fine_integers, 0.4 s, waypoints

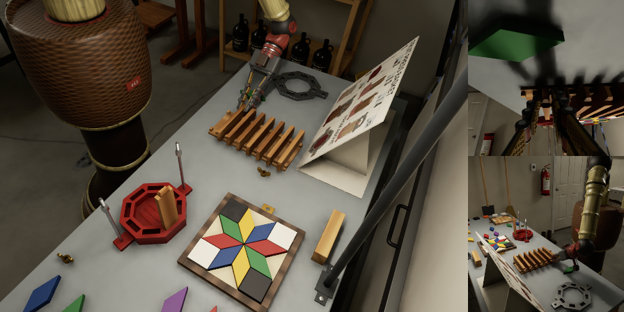R 525 160 42, -1 -76 -65, 100 -1 0, 19. Base. Camera 908 -548 719, -33 57 -75, 84 53 3
52531,16043,4225,17218,16984,-7970,1945,0,0,0

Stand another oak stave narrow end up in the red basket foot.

52536,16048,4234,17221,16984,-7969,47,-11,14,1
